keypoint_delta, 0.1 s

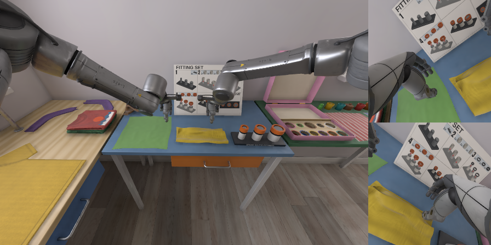R 134 407 561, 0 100 0, 4 0 100, 44, tips 14 21 134, 26 80 136, 7 81 136, -11 43 72. L -85 407 570, 0 100 0, -4 0 -100, 43, tips 14 -21 134, 25 -81 135, 7 -81 135, -11 -44 71. Base. Head 0 38. Camera 1255, 0 62 78, 100 0 0

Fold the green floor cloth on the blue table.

R448498501502501503500500503t500500500i500500500m500499500r500500500 L448498497502500505500500496t499500500i500500500m500500500r500501500 B500500500
